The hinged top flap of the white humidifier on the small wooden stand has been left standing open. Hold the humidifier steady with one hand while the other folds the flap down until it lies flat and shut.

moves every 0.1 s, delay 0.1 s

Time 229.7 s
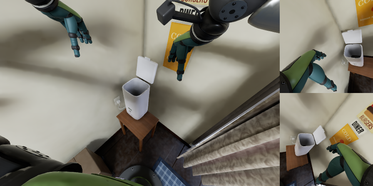C548 R530551326500600501497499600096t515488623i521606624m504606625r487607622l472604602e609517265 L445539341500600501502501400096t515512623i521394624m504394625r487393622l472396602e374511273

hold
Rt500499499i500502499
Rt500492497i500509496m500505498r500503499
Rt498485492i500518489m500512493r500509495l499505497
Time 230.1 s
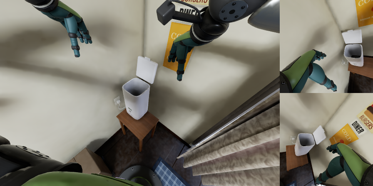C548 R530551326500600501497499600096t515488623i521606624m504606625r487607622l472604602e609517265 L445539341500600501502501400096t515512623i521394624m504394625r487393622l472396602e374511273

Rt500480488i500521486m500520487r500516490l499511492
Rt500484487i500515488m500515488r500517488l498518484
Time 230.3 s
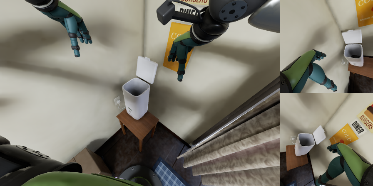C548 R530551326500600501497499600096t515481620i521613621m504611623r487610620l472605602e609517265 L445539341500600501503501400096t515512623i521394624m504394625r487393622l472396602e374511273

Rt498490491i500509491m500509492r500511491l499513487
Rt500496494m500506494r500507494
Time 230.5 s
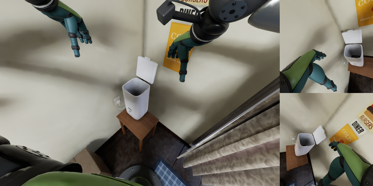C548 R530551326500600501497499600096t515468612i521625612m504624614r487621613l471615594e609517265 L445539341500600501503501400096t515512623i521394624m504394625r487393622l472396602e374511273

Rr500506495l499504495
Ri500501499l499504496
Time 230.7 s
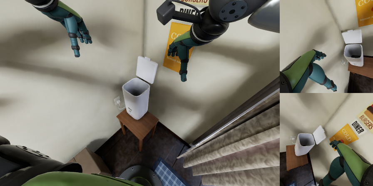C548 R530551326500600501497499600096t513464607i521629608m504627611r487626608l471620589e609517265 L445539341500600501503501400096t515512623i521394624m504394625r487393622l472396602e374511273

R499505501501501501500 L502502503500501500500
R497512502502503502500l499503496 L506504508501502500500
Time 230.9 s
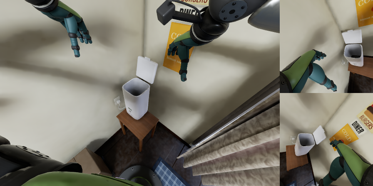C548 R530551326500600501497499600096t515464606i521629607m504630608r487630605l470622587e609517265 L445539341500600501502501400096t515512623i521394624m504394625r487393622l472396602e374511273

R495525504503506504500 L514509516503504499500
R491541507505510507500 L522515526504507498500
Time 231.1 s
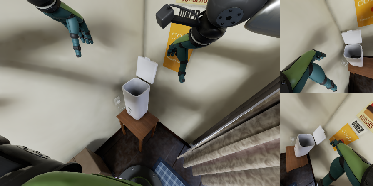C548 R529554326498600502499498600096t515464606i521630607m504630608r487631605l469624585e609518266 L447540342500600501501501400096t515512623i521394624m504394625r487393622l472396602e374511274

R489549509507512509500 L526518532504509498500
R488552510508512509500e497525515 L527519534505509498500
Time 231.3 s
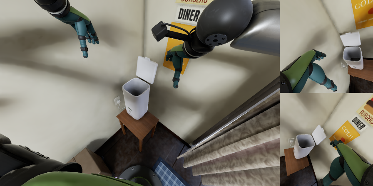C548 R527562328494600506507494600096t515464606i521630607m504630608r487631605l469625583e609522268 L451543348502600504496504400096t515512623i521394624m504394625r487393622l472396602e377509277

R488552510508512509500e494527517 L528520534506509498500
R488552510508512509500e491532519 L527520534505509498500
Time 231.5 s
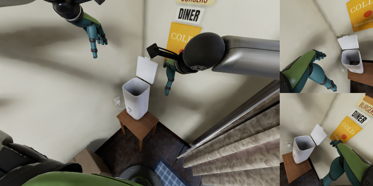C548 R525573330488598513516489598096t515464606i521630607m504630608r487631605l469625583e608528271 L457547355503600507489507401096t515512623i521394624m504394625r487393622l472396602e380508281

R488551510508512509500e489536520 L527520533505509498500
R488551511508513509500e486540520 L527520533506509498500
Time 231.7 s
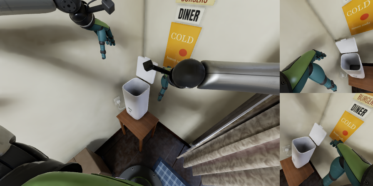C548 R522585333483597520526485595096t515464606i521630607m504630608r487631605l469625583e606535275 L463551363505599510482511402096t515512623i521394624m504394625r487393622l472396602e384506286

R488550512508513509500e484542518 L527520533506509498500
R488550513508512510500e483544516 L526521533505509498500
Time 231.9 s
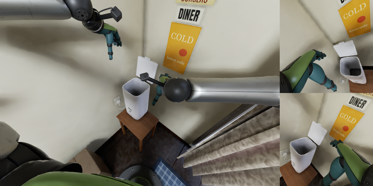C548 R519596335478594527536482592096t515464606i521630607m504630608r487631605l469625583e603543280 L470555370507599514476515404096t515512623i521394624m504394625r487393622l472396602e389506292

R488551514508512510500e481547513 L527522533505510498500
R488551515508513509500e478548511 L527522534506510498500
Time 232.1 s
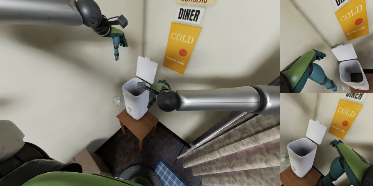C548 R515609339473589536548480585096t515464606i521630607m504630608r487631605l469625583e598558285 L477561379509598517468519407096t515512623i521394624m504394625r487393622l472396602e396507300

R487550516508513509500e476547508 L526522533506509498500
R487550517508512509500e476557501 L526523533505509498500
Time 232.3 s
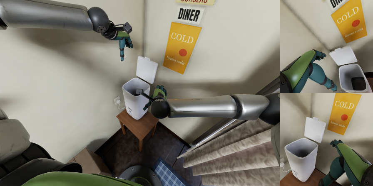C548 R513617342472586542555479581096t515464606i521630607m504630608r487631605l469625583e595563286 L481565384511597519463522410096t515512623i521394624m504394625r487393622l472396602e398508303

R487549519508512509500e477569491 L526524532505509498500
R487549521508512510500e474575483 L526526532505509497500
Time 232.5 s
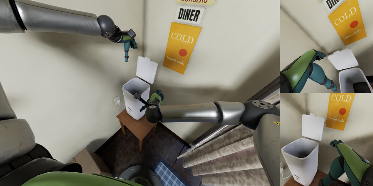C548 R511628346470582549563478574096t515464606i521630607m504630608r487631605l469625583e590575286 L487569391514597522457525413096t515512623i521394624m504394625r487393622l472396602e404510309

R488547523508513509500e469566481 L524527531506509497500
R489545525508513509500e463555481 L523527530506509498500
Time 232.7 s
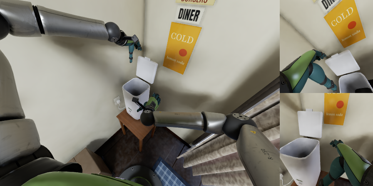C548 R507639351469577556571479567096t515464606i521630607m504630608r487631605l469625583e584591283 L493575398517596524452529417096t515512623i521394624m504394625r487393622l472396602e409514314

R489540526507511508500e462544482 L521526527505508499500
R492531524506509507500e465532485 L517523522504507499500
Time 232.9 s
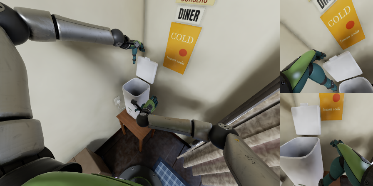C548 R505648356470571563579481559096t515464606i521630607m504630608r487631605l469625583e576603279 L498581405520594526447533422096t515512623i521394624m504394625r487393622l472396602e415518319

R495520519504507505500e473520491 L511517515503505499500
R497511513503504503500e482511494 L506511509502503499500
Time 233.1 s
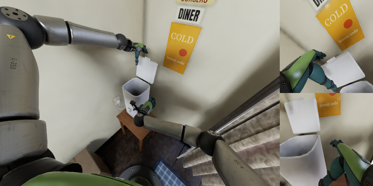C548 R503655362471567568583483552096t515464606i521630607m504630608r487631605l469625583e568610276 L502586409522594528443535426096t515512623i521394624m504394625r487393622l472396602e419523323

R499505507502502502500 L503506504
L501502502
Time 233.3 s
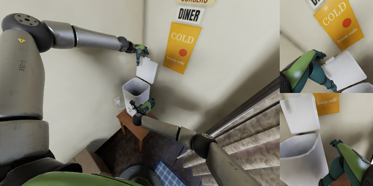C548 R502658365472565571586484549096t515464606i521630607m504630608r487631605l469625583e564613274 L504589411523593528441537428096t515512623i521394624m504394625r487393622l472396602e421526324

hold
hold
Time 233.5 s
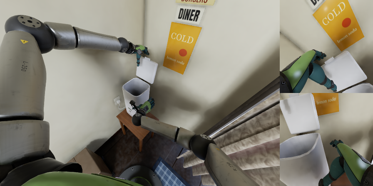C548 R502659365472564571586484548096t515464606i521630607m504630608r487631605l469625583e563613274 L504589412523593529441537428096t515512623i521394624m504394625r487393622l472396602e421526325

R501500501
hold
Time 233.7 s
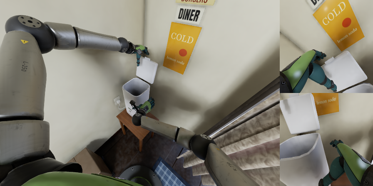C548 R502659365472564571586484548096t515464606i521630607m504630608r487631605l469625583e563613274 L504589412523593529441537428096t515512623i521394624m504394625r487393622l472396602e421526325

R500500501t500503503i500497503m500497503r500496503l501497503
R499502504t500504505i500495504m500495504r500494505l502496505 L500502500
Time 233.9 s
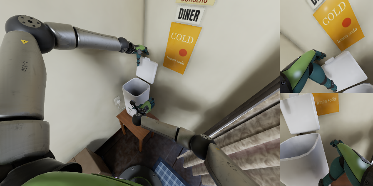C548 R502659365472564571586484548096t515464606i521629607m504630609r487630605l469624584e563613274 L504589412523593529441537428096t515512623i521394624m504394625r487393622l472396602e421526325

R498504509i500495504m500496504e490505497 L501503500
R497506514500501500500t500503503i500495504m500495504r500495504e484506496 L502505500
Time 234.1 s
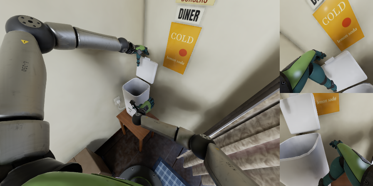C548 R502659367472564571586484549096t515467609i521626610m504627611r487627608l470622586e563613274 L504590412523593529441537428096t515512623i521394624m504394625r487393622l472396602e421526325

R496507516t500502502i500496503m500496504r500495504l501497503 L503505500
R496505516t500503502i500496503m500495504r500495504l501497504 L503506500501501499500
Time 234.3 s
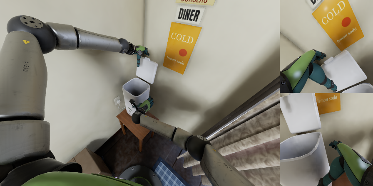C548 R501661371472564571586484548096t515469611i521623613m504623614r487623611l471621588e557615274 L505591412523593529441537428096t515512623i521394624m504394625r487393622l472396602e422526325

R497503515t500503502i500496503m500495504r500495504 L503506500
R498501511t500503502i500497503m500495504r500495504l501496504 L501507500500500500500
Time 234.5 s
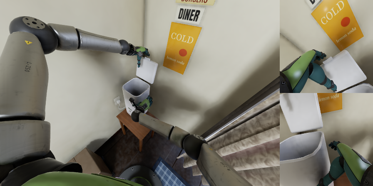C548 R501662373472564571586484548096t515470612i521621614m504621616r487621613l471619590e556614274 L506592412524593529441538429096t515512623i521394624m504394625r487393622l472396602e423527325

R498500506t500503502i500497503m500495504r500495504l500495505 L501506500
R499500502t500503502i500496503m500495503r500494504l500495505 L500506499
